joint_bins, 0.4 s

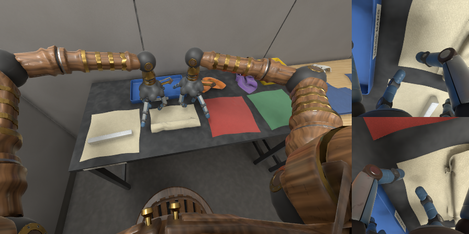R joints 47 82 -92 112 81 -92 -54, 629 -185 51, 0 -1 -100, -47 88 0, 40, tips 0 -30 179, 146 0 157, 0 30 179, -146 0 158. L joints 26 96 -103 104 -87 76 -41, 632 21 51, -1 1 -100, -47 -88 0, 39, tips 0 29 179, 145 0 159, 0 -30 179, -143 0 160. Torso joints 269. Base. Head -10 54. Camera 110 -13 653, 57 -10 -81, -17 -99 0

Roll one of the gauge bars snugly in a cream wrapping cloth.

128 127 127 127 127 128 128 52 128 128 128 128 128 128 128 128 128 128 128 128 128 128 128 128 128 128 128 51 128 128 128 128 128 128 128 128 128 128 128 128 128 128 128 128 128 128
